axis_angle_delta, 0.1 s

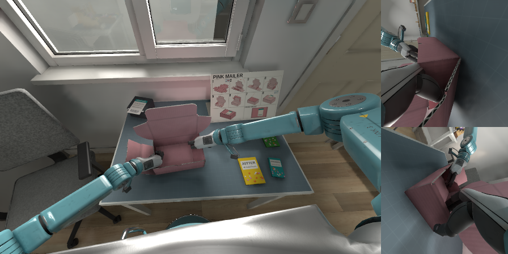R 467 -104 54, 44 7 -89, -1 100 7, 38, tips 15 20 124, 21 74 126, 4 73 125. L 460 112 23, 75 1 -67, -1 100 -1, 0, tips 15 -39 124, 22 -51 126, 4 -52 125. Base. Camera 134 -12 654, 60 -9 -80, -15 -99 0

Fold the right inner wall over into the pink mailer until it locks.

right position: 0.1 0.0 -0.1; rotation: -0.43 0.90 -0.11 0.1; gripper: 3.8; thumb: 0.0 0.1 0.0; index: 0.0 -0.3 -0.1; middle: 0.0 0.0 0.0
left position: 0.0 0.5 -1.0; rotation: 0.21 -0.95 -0.23 2.2; thumb: 0.4 -2.5 -1.1; index: -0.2 1.8 -0.9; middle: 0.0 0.7 -0.4
